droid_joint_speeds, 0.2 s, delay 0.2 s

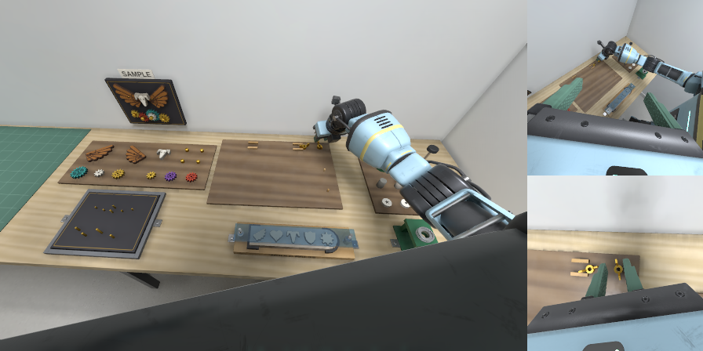R joints 69 28 -40 53 -139 61 10, 700 -354 58, 50 1 -87, 2 -100 0, 29. L joints 113 32 -41 108 -77 87 14, 401 59 578, 27 -72 -64, -94 -35 0, 110. Torso joints 480. Base. Head -11 51. Camera 136 -15 596, 62 -12 -78, -20 -98 0

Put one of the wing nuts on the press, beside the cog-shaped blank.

[-0.03, -0.04, -0.01, -0.15, 0.01, -0.14, -0.07, 0.74, 0.00, 0.00, 0.00, 0.00, 0.00, 0.00, 0.00, 0.00, 0.000, 0.000, 0.000, 0.00, 0.00, 0.00]
